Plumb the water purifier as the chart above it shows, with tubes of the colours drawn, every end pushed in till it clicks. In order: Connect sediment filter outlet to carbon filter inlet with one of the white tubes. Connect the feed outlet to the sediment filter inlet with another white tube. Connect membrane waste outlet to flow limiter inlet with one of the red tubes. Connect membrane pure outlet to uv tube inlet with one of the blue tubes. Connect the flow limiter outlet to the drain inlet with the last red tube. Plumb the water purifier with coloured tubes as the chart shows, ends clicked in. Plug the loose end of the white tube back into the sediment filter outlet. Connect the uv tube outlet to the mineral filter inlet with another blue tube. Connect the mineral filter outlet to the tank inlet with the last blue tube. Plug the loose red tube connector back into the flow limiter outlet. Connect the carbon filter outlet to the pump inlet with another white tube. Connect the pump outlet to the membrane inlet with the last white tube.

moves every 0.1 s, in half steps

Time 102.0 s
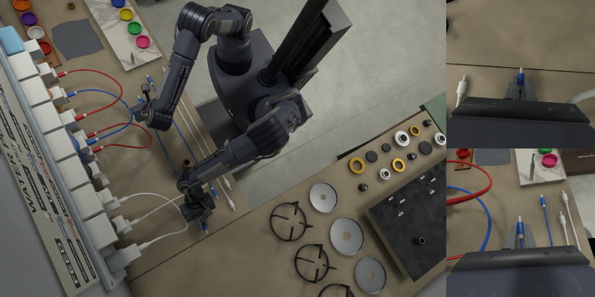C571 R474790373469576557588500548013e516699399 L535801260531577443412500453013e564696315

R504500496 L504534502e486522486
R502500500 L502522502500498502500
L500514504500498500512
hold
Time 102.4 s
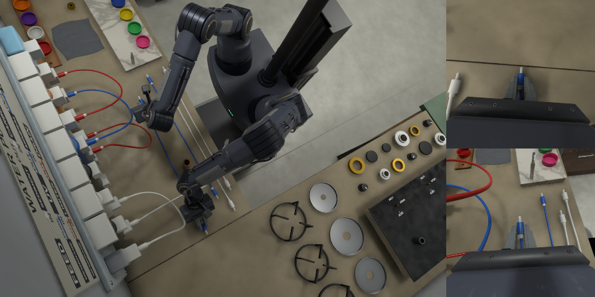C571 R474790372469576557588500548013e516699398 L535806260531577444412500452013e562699313

hold
L500498502
hold
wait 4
L498494506
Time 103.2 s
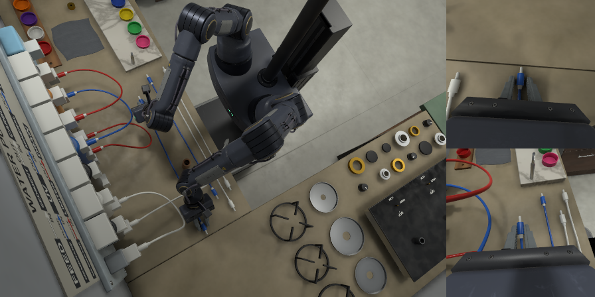C571 R474790372469576557588500548013e516699398 L535806260531577444412501452025e562699313

L496490510
L494482516
L492476520
L492466522
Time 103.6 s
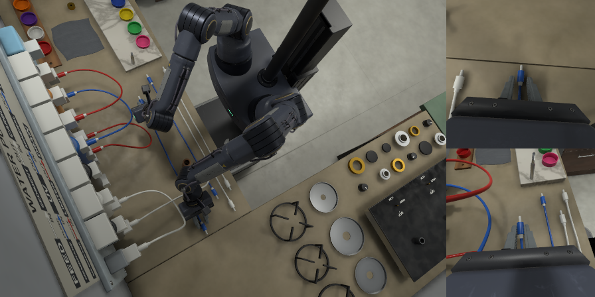C571 R474790372469576557588500548013e516699398 L534804262531577444412501452025e562698315

L494454522500502502500
L502440522504504502500
L510432522510508504500
L518428522516512508500
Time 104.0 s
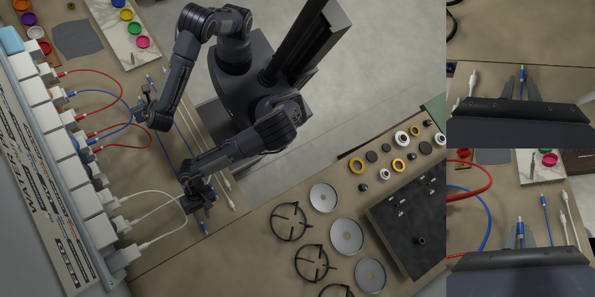C571 R474790372469576557588500548013e516699398 L534792266528579445411500455025e570690318

L522432520518514510500
L520446516516512508500
L514464512512508506500
L508482508508504502500
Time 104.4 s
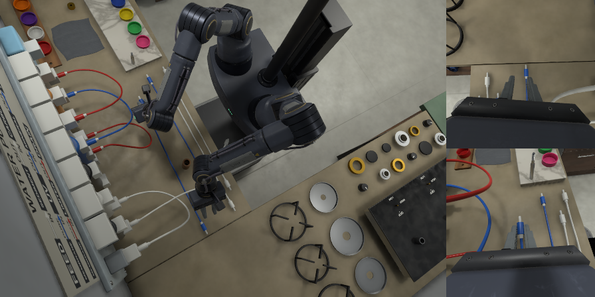C571 R474790372469576557588500548013e516699398 L538781269519586453407500463025e585683320

hold
L500498502500500500500
hold
hold
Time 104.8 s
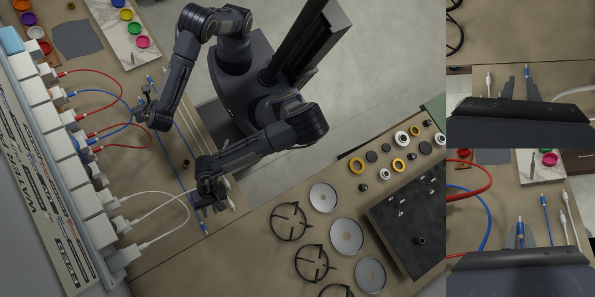C571 R474790372469576557588500548013e516699398 L538780270518587454407500463025e586683320

L506494508506512502500
L510492512510526504500
L514490514514534504500
L512492516514536504500
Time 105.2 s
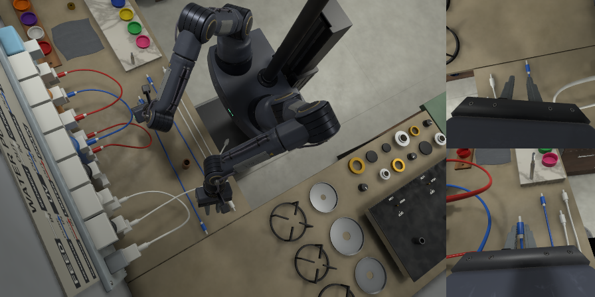C571 R474790372469576557588500548013e516699398 L540779271509590458402500480025e593681321

L512492518514540502500
L514492520512544502500
L516492522512546500500
L519492524512550500500
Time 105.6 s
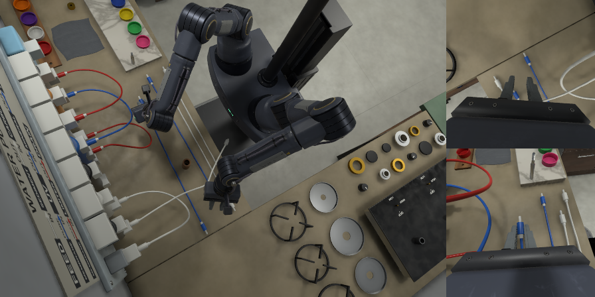C571 R474790372469576557588500548013e516699398 L543778275496594465401500511025e602679323

L519492526512552498500
L521494526512556496500
L519494526510558496500
L521494528510558496500
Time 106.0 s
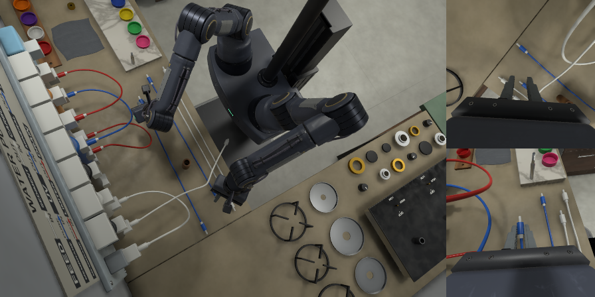C571 R474790372469576557588500548013e516699398 L547777280487596476413500549025e610677326

L521492532508560494500
L521494532506560494500
L523496534504564494500
L521498534504562496500
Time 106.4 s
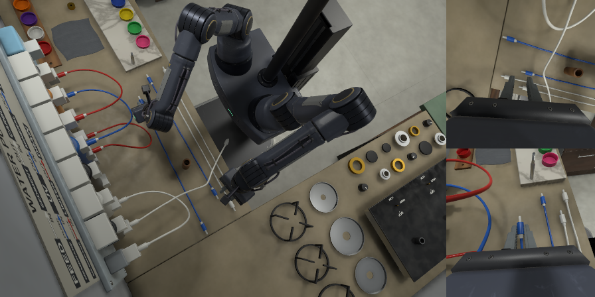C571 R474790372469576557588500548013e516699398 L551776286483598487441500581025e616676329

L521498540502566498500
L523500543502566498500
L523502549500570498500
L523504551500570498500
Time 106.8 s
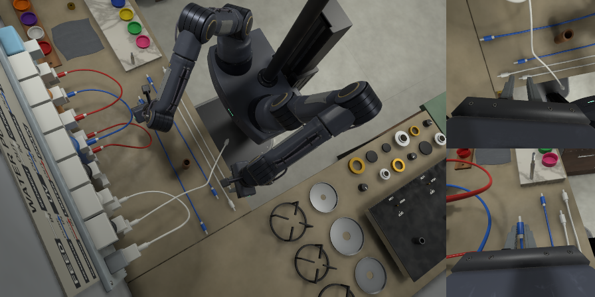C571 R474790372469576557588500548013e516699398 L555777295480598497485500599025e620675333

L521506558500574498500
L521506562500574498500
L522508568500576498500
L522510570500576498500
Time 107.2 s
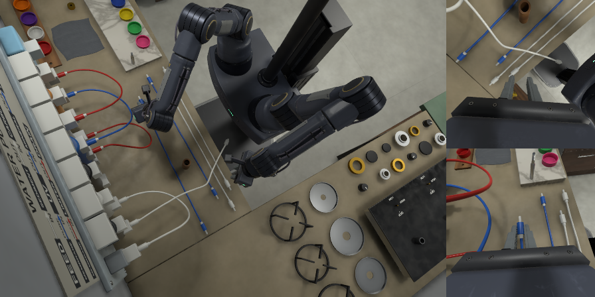C571 R474790372469576557588500548013e516699398 L559779307483598507536500593025e623675337

L518512570500576500500
L516512572500576500500
L514514572498574500500
L514516572498572498500
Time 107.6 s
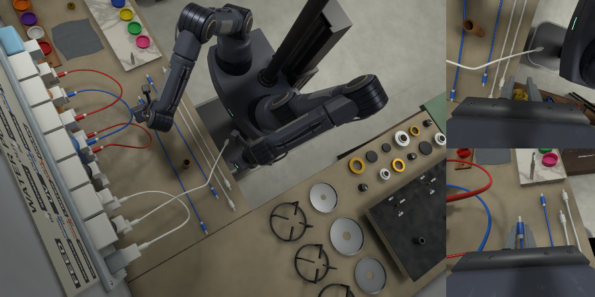C571 R474790372469576557588500548013e516699398 L562782321489598514578500562025e625675339

L510522574496570498500
L508528578496570498500
L506538584494572498500
L504544586492572498500
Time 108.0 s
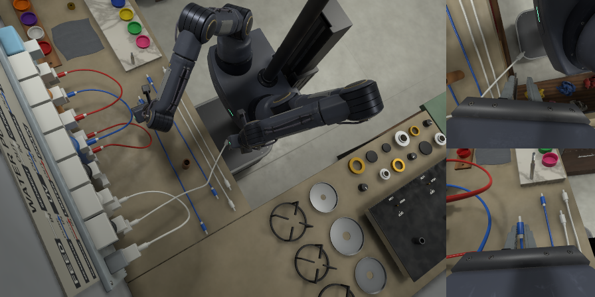C571 R474790372469576557588500548013e516699398 L564789337498599514599500516025e622675335

L502548586490568498500
L500548578492562500500
L499544566494554502500
L501536548496544502500
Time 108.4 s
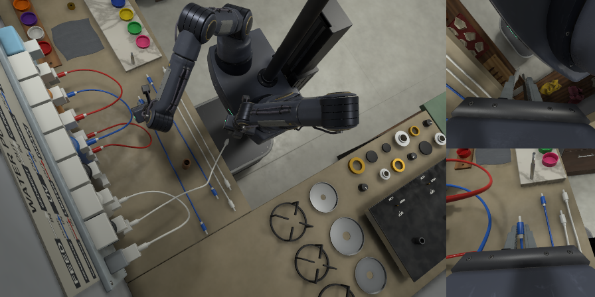C571 R474790372469576557588500548013e516699398 L564798351502600508596500474025e606676327

L503528532498534502500e437512477
L502522520500526500500e454512481
L500516510500518500500e468510487
L500510508500512500500e478506494
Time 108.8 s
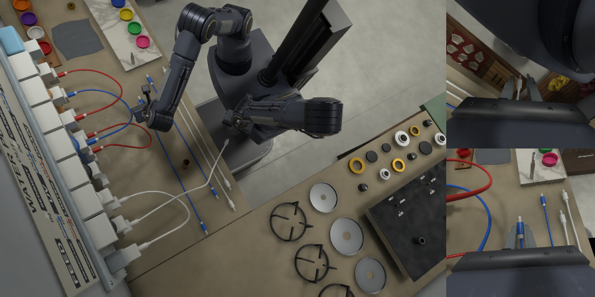C571 R474790372469576557588500548013e516699398 L564802355504600506590499457025e596679324

L502504504500506502500e488502496
Le496500498
L502500502
hold
hold
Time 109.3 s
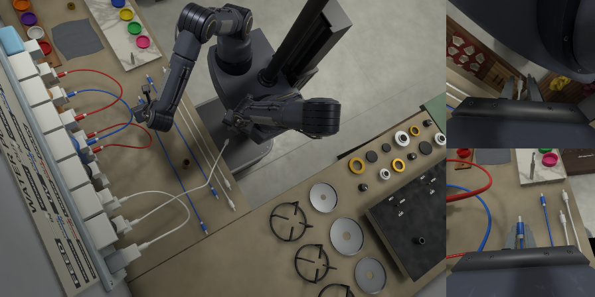C571 R474790372469576557588500548013e516699398 L564803355503600507590500456025e594679323

hold
L498506496
L496516490
L492530482498500500500
L489538476496500502500
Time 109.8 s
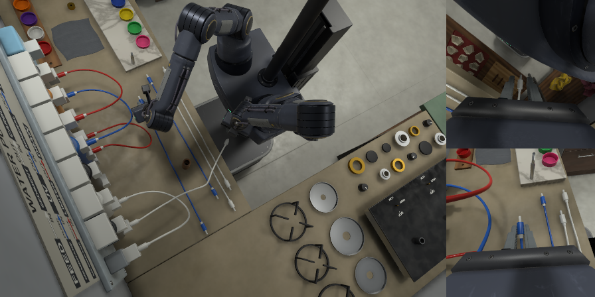C571 R474790372469576557588500548013e516699398 L563806353503600506590500456025e590680322

L487544472
L487542472
L490534478498500500500
L494524484
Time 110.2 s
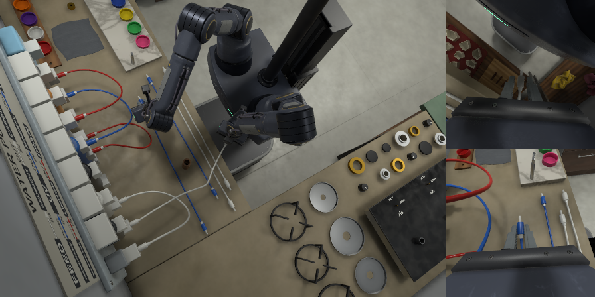C571 R474790372469576557588500548013e516699398 L560815348503600505590500456025e579685319

L496514492
L498508496
hold
hold
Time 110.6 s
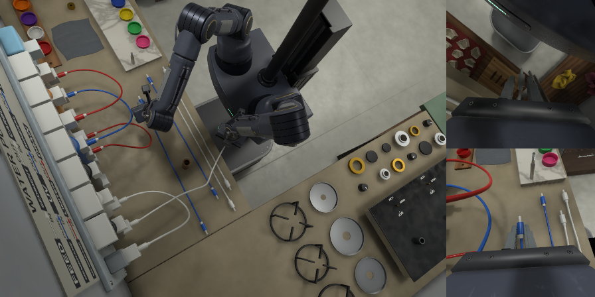C571 R474790372469576557588500548013e516699398 L560817346502600505590500456025e576686319

hold
L502500502500500500474
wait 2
L500498500
hold
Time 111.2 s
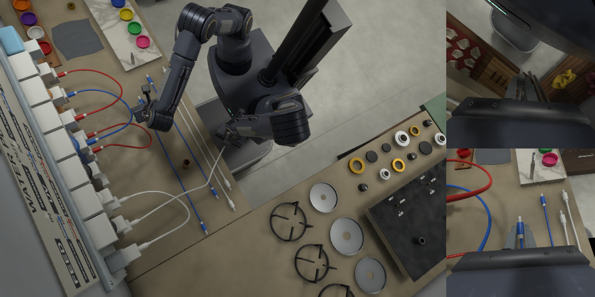C571 R474790372469576557588500548013e516699398 L560817346503600505590500456013e576686319

hold
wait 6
L502500504
hold
hold
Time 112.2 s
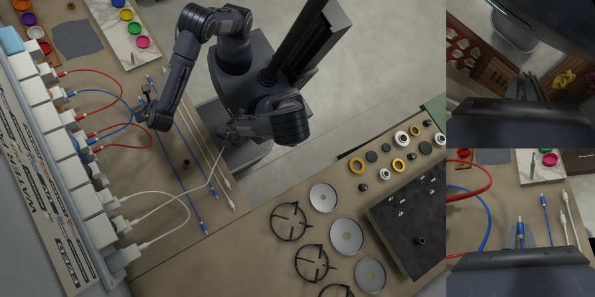C571 R474790372469576557588500548013e516699398 L560817346503600505590500456013e576686319

L500500502
hold
L500496500
L500476500506500498500
L502454500514498494500
L502440500520496490500
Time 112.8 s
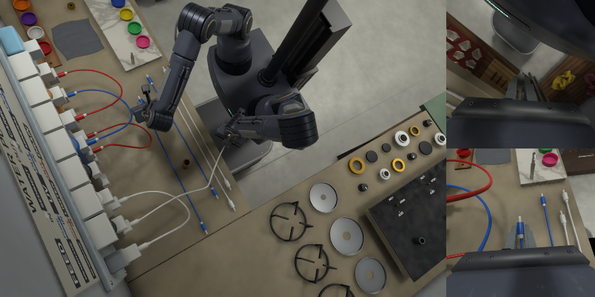C571 R474790372469576557588500548013e516699398 L560813346504600509590500456013e584685316

L502436500522496490500
L502434500522496492500
L502432500520494492500
L500428496520490492500
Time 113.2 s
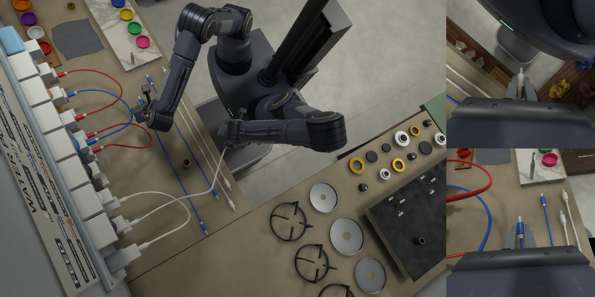C571 R474790372469576557588500548013e516699398 L560800345510597523591500459013e601682316

L496426492520486492500
L490422488522480492500
L486420482522476492500
L481422476520470494500
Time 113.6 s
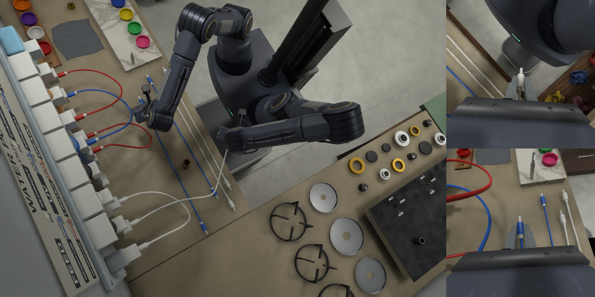C571 R474790372469576557588500548013e516699398 L558784342511591539596500472013e611679322

L477424474518468496500
L475428475516466498500
L473432475514464498500
L467434471512460498500
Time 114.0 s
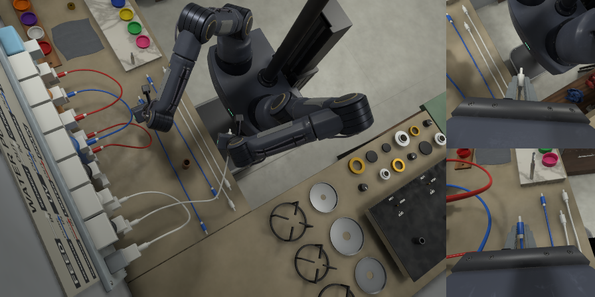C571 R474790372469576557588500548013e516699398 L554770337504587550600500492013e615677327

L461436469510456496500
L455436467510452496500
L453442465510450496500
L447446463510446498500
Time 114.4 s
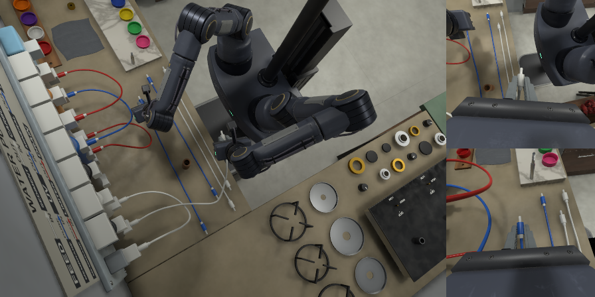C571 R474790372469576557588500548013e516699398 L544756329487582555596497528013e617677328

L447452463508446498500
L445458463508446498500
L445466463508446498500
L445470463508444498500
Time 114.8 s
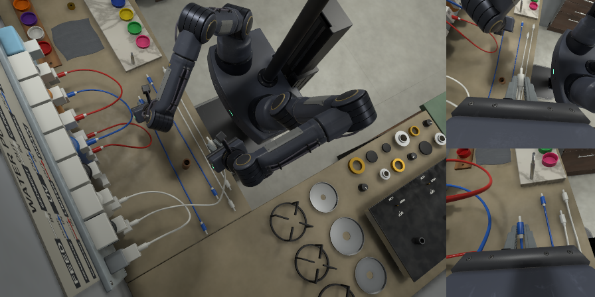C571 R474790372469576557588500548013e516699398 L533747321468579552578492562013e616677328

L445472463508444498500
L443474461508442498500
L439476461510440498500
L437478461510440500500
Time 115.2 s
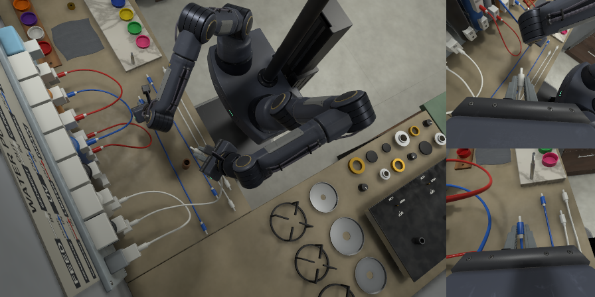C571 R474790372469576557588500548013e516699398 L521742313450577540547486587013e616677327

L437482461510442500500
L435486461510444500500
L433492463512444500500
L429496464512444500500
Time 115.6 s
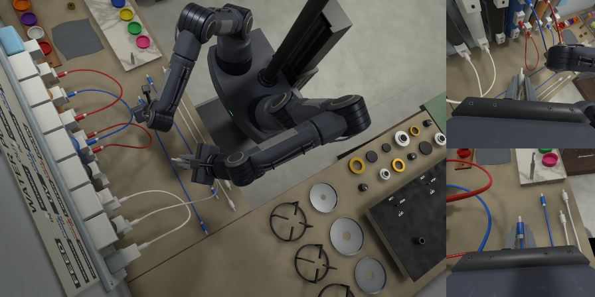C571 R474790372469576557588500548013e516699398 L507740304438575523510478597013e612678325

L427498464512444502500
L425500464510446502500
L425504464510448502500
L427504468510454504500
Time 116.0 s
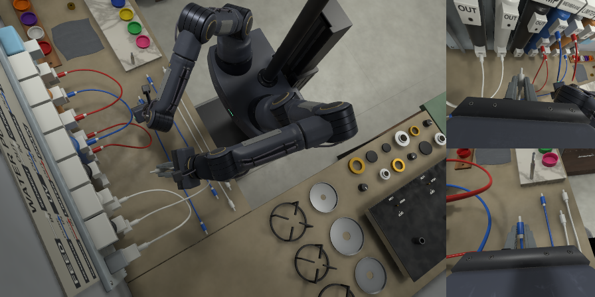C571 R474790372469576557588500548013e516699398 L492740296432573504473470591013e603680320

L437504471508462504500
L451504477504474502500
L466502485500484502500
L476502489500490500500
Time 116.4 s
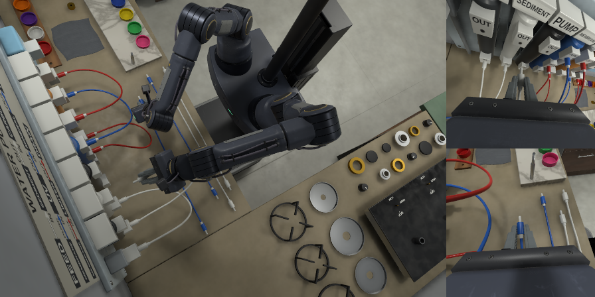C571 R474790372469576557588500548013e516699398 L480741291431572493456466583013e594681319

L484500492500494500500
L492500498
hold
hold
hold
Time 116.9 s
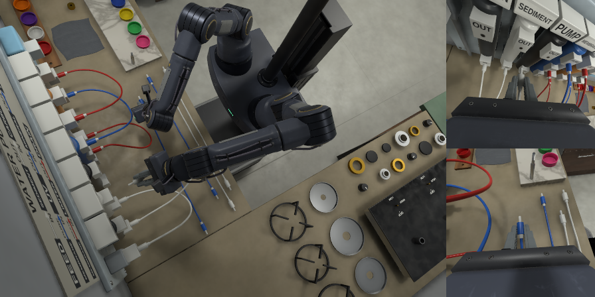C571 R474790372469576557588500548013e516699398 L478742290431572491454466582013e591682319

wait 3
L494498496
L486498490500500498500
L474500483502502498500
L465498477502502498500
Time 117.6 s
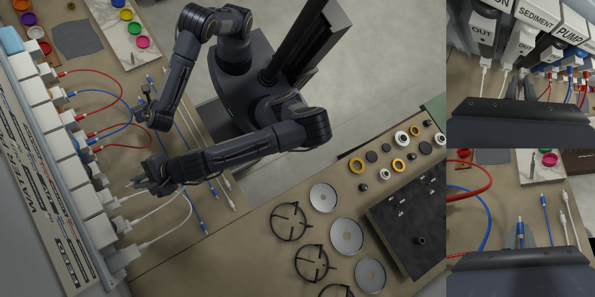C571 R474790372469576557588500548013e516699398 L475742287432573492454466582013e588683317

L463500475
L464498479500500498500
L468498483
L472496487
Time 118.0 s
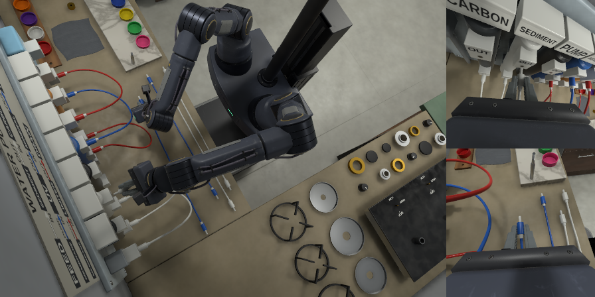C571 R474790372469576557588500548013e516699398 L468742282433574493454466582013e580688314

L476498489498500502500
L476498487498498504500
L472496483496498506500
L470496481
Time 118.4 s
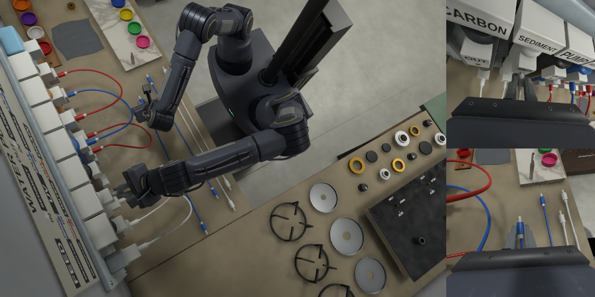C571 R474789372469576557588500548013e516699398 L465742281433574494454466582013e576690313

L468496481494496508500
L470496483
hold
hold
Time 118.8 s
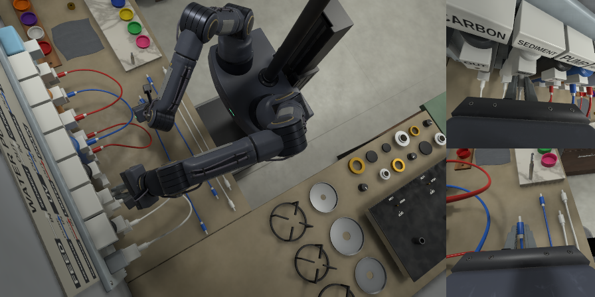C571 R475789372469576557588500548013e516699398 L464742280433574493454466582013e574692312

hold
hold
L482498490498496506500
L490498494498498506500
